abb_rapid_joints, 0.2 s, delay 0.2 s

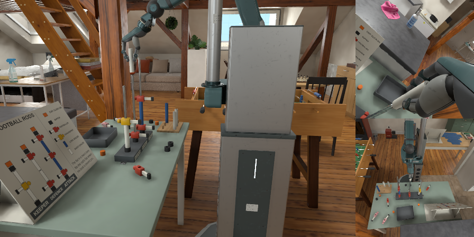R joints -88 9 108 25 0, 68 538 428, 0 0 -100, 5 100 0, 11, tips 16 33 124, 22 60 126, 4 58 125. Torso joints 696. Base. Camera -1102 175 504, 95 13 -28, 13 -99 0
MoveAbsJ [-87.5,9.5,108.4,25.0,0.3], vmax, fine, tool0;
g_MoveTo 11.0;
Set_thumb [15.7,32.8,124.4];
Set_index [21.7,60.2,125.6];
Set_middle [3.8,57.6,124.9];
Set_torso [696.3];
Set_base [0.0,0.0,0.0];

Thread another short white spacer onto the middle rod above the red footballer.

MoveAbsJ [-87.5,10.3,109.3,23.3,0.3], vmax, fine, tool0;
g_MoveTo 0.0;
Set_thumb [16.8,45.0,120.9];
Set_index [21.0,52.0,123.1];
Set_middle [4.2,53.5,122.9];
